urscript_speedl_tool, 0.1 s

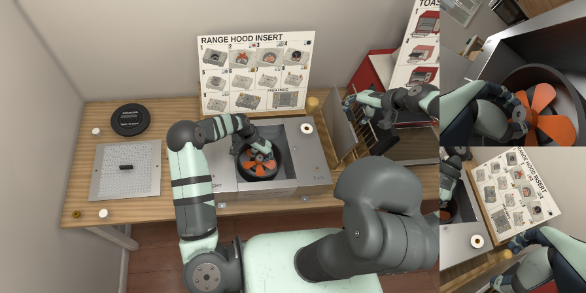R 426 657 479, 0 100 1, -51 -1 86, 48, tips 12 9 105, 20 69 106, 5 70 105, -8 34 55. L 165 901 454, 0 100 0, -97 0 25, 24, tips 13 -22 105, 20 -59 105, 5 -59 106, -8 -34 55. Base. Camera 975, 1 87 49, 100 -1 0

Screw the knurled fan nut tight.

speedl(in_tool([0.000, 0.000, 0.000, 0.00, 0.00, 0.00]), a=5) # right
rq_move(103) # right
set_thumb([0.000, 0.000, 0.000]) # right
set_index([0.000, 0.000, 0.000]) # right
set_middle([0.000, 0.000, 0.000]) # right
set_ring([0.000, 0.000, 0.000]) # right
speedl(in_tool([-0.004, 0.005, 0.004, -0.02, 0.00, 0.83]), a=5) # left
rq_move(231) # left
set_thumb([0.008, -0.059, -0.014]) # left
set_index([-0.005, 0.030, -0.010]) # left
set_middle([0.000, 0.028, -0.010]) # left
set_ring([0.000, 0.000, -0.021]) # left
set_base([0.000, 0.000, 0.00])
